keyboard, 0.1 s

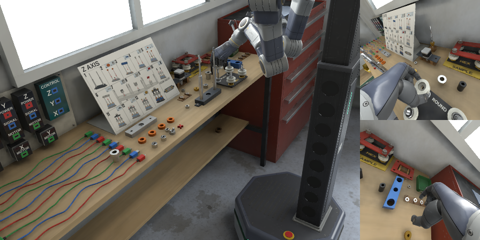R 320 566 1730, 0 100 0, -59 0 81, 34, tips 15 13 124, 15 80 125, 6 44 74, -10 41 66, -21 39 59. L 138 597 1492, -12 94 32, 94 1 34, 23, tips 16 -18 124, 15 -68 125, 7 -45 64, -10 -43 57, -21 -41 51. Base. Camera 698, -4 51 86, 100 8 0

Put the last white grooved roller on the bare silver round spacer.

L> f2 w1 x15
